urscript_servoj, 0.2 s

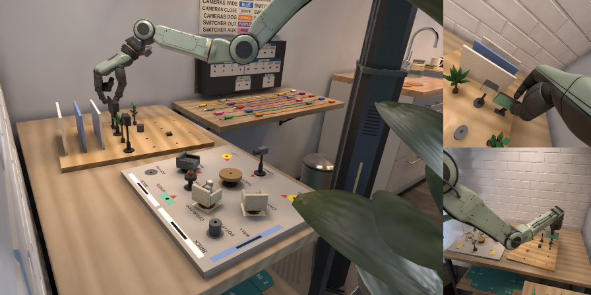R joints -16 33 69 19 -66 -29, 739 268 122, 4 5 -100, 73 68 7, 4, tips 20 40 148, 21 74 150, 8 52 89, -13 48 79. Torso joints 763. Base. Camera 60 1111 397, 27 -88 -40, -95 -32 5
servoj([-0.2706, 0.5741, 1.2125, 0.3403, -1.1568, -0.5108])
rq_move(247)
set_thumb([0.020, 0.040, 0.148])
set_index([0.021, 0.074, 0.150])
set_middle([0.008, 0.052, 0.089])
set_ring([-0.013, 0.048, 0.079])
set_torso([0.763])
set_base([0.000, 0.000, 0.0000])

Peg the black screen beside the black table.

servoj([-0.2721, 0.5711, 1.2049, 0.3412, -1.1453, -0.5130])
rq_move(251)
set_thumb([0.020, 0.042, 0.149])
set_index([0.021, 0.071, 0.151])
set_middle([0.008, 0.053, 0.090])
set_ring([-0.013, 0.048, 0.081])
